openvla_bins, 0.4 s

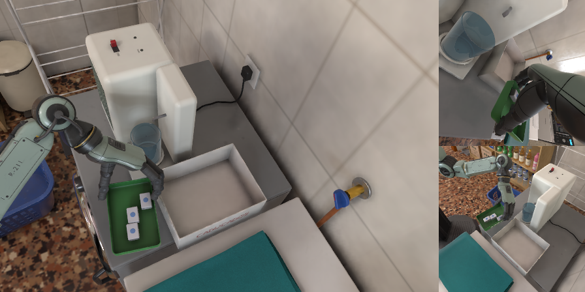R -220 108 823, -3 87 50, 96 -12 25, 107, tips 20 -9 149, 27 118 150, 5 117 150, -16 112 145. Camera 917, 13 -53 -84

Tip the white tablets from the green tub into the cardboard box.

190 92 112 146 117 123 205 128 128 128 128 128 128 128 128 128 128 128 128
